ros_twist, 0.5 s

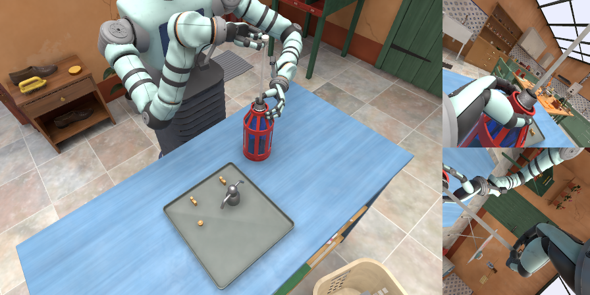R 519 8 432, 86 47 -21, -49 86 -9, 0, tips 15 30 90, 16 45 92, 6 38 53. L 515 7 210, -9 -99 -9, -100 9 0, 50, tips 13 -10 104, 18 -71 105, 4 -75 105. Base. Camera 965 -459 812, -52 35 -78, 61 79 -6

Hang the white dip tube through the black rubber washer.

right_twist: {linear: {x: 0.001, y: -0.002, z: -0.180}, angular: {x: 0.00, y: 0.00, z: 0.00}}
right_gripper: {position: 0.000}
right_thumb: {thumb_x: 0.000, thumb_y: 0.000, thumb_z: 0.000}
right_index: {index_x: 0.000, index_y: 0.000, index_z: 0.000}
right_middle: {middle_x: 0.000, middle_y: 0.000, middle_z: 0.000}
left_twist: {linear: {x: 0.000, y: 0.000, z: 0.000}, angular: {x: 0.00, y: 0.00, z: 0.00}}
left_gripper: {position: 0.036}
left_thumb: {thumb_x: 0.000, thumb_y: 0.000, thumb_z: 0.000}
left_index: {index_x: 0.000, index_y: 0.000, index_z: 0.000}
left_middle: {middle_x: 0.000, middle_y: 0.000, middle_z: 0.000}
cmd_vel: {linear: {x: 0.000, y: 0.000}, angular: {z: 0.000}}
